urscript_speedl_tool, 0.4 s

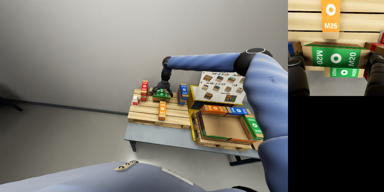R 175 770 661, -1 100 1, -98 -1 18, 152, tips 0 -99 172, 15 99 173, -15 98 172. Base. Camera 996, 0 77 64, 100 0 0

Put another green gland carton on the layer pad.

speedl(in_tool([0.021, -0.057, -0.226, 0.00, 0.01, -0.03]), a=5)
rq_move(0)
set_thumb([0.000, 0.000, 0.000])
set_index([0.000, 0.000, 0.000])
set_middle([0.000, 0.000, 0.000])
set_base([0.000, 0.000, 0.000])
